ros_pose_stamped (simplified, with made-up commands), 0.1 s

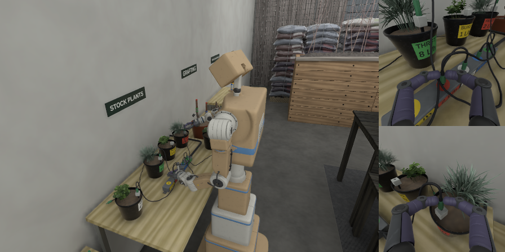R 549 -409 193, 81 47 -34, 50 -87 -2, 7, tips 0 -14 129, 0 10 131. L 431 39 76, 74 -57 -35, -61 -79 0, 7, tips 0 13 130, 0 -10 131. Base. Camera -212 1092 983, 39 -82 -42, -91 -40 -5
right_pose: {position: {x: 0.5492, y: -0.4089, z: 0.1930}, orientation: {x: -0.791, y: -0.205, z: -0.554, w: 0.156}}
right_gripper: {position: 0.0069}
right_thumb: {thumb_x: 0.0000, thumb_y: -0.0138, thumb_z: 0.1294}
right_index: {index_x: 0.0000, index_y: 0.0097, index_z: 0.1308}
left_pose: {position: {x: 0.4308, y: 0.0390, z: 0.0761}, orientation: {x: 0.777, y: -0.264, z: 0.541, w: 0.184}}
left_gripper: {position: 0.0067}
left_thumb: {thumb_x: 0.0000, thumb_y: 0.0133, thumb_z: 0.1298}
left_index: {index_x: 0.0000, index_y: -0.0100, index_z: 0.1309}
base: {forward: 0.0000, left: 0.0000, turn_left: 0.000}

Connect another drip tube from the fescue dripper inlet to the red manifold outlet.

right_pose: {position: {x: 0.5491, y: -0.4086, z: 0.1927}, orientation: {x: -0.792, y: -0.205, z: -0.554, w: 0.156}}
right_gripper: {position: 0.0000}
right_thumb: {thumb_x: 0.0000, thumb_y: -0.0069, thumb_z: 0.1255}
right_index: {index_x: 0.0000, index_y: -0.0027, index_z: 0.1233}
left_pose: {position: {x: 0.4309, y: 0.0392, z: 0.0708}, orientation: {x: 0.777, y: -0.264, z: 0.541, w: 0.184}}
left_gripper: {position: 0.0000}
left_thumb: {thumb_x: 0.0000, thumb_y: 0.0071, thumb_z: 0.1267}
left_index: {index_x: 0.0000, index_y: 0.0009, index_z: 0.1239}
